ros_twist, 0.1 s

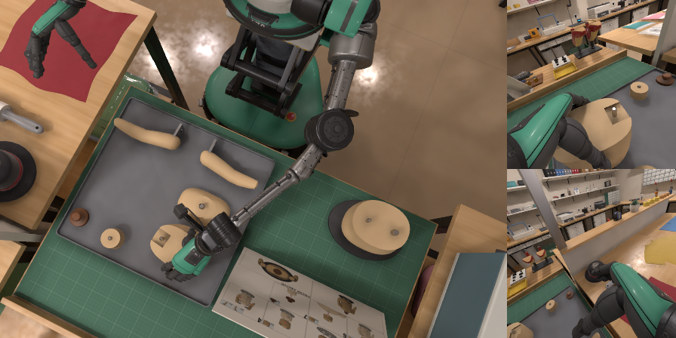R 499 -297 360, 60 43 -67, 57 -82 -1, 96, tips 15 -12 123, 21 106 124, 4 106 125, -13 107 122, -28 104 102. L 753 58 96, -5 -37 -93, -99 14 0, 96, tips 15 14 122, 21 -108 123, 4 -101 125, -12 -101 121, -28 -106 101. Base. Camera 683 234 1187, -18 -8 -98, -42 91 0

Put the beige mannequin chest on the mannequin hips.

right_twist: {linear: {x: 0.000, y: 0.000, z: 0.000}, angular: {x: 0.00, y: 0.00, z: 0.00}}
right_gripper: {position: 0.096}
right_thumb: {thumb_x: 0.000, thumb_y: 0.000, thumb_z: 0.000}
right_index: {index_x: 0.000, index_y: 0.000, index_z: 0.000}
right_middle: {middle_x: 0.000, middle_y: 0.000, middle_z: 0.000}
right_ring: {ring_x: 0.000, ring_y: 0.000, ring_z: 0.000}
right_little: {little_x: 0.000, little_y: 0.000, little_z: 0.000}
left_twist: {linear: {x: 0.000, y: 0.000, z: 0.000}, angular: {x: 0.00, y: 0.00, z: 0.00}}
left_gripper: {position: 0.083}
left_thumb: {thumb_x: -0.001, thumb_y: -0.141, thumb_z: 0.028}
left_index: {index_x: 0.000, index_y: 0.070, index_z: 0.020}
left_middle: {middle_x: 0.000, middle_y: 0.033, middle_z: 0.009}
left_ring: {ring_x: 0.000, ring_y: 0.025, ring_z: 0.008}
left_little: {little_x: 0.000, little_y: 0.016, little_z: 0.008}
cmd_vel: {linear: {x: 0.000, y: 0.000}, angular: {z: 0.00}}
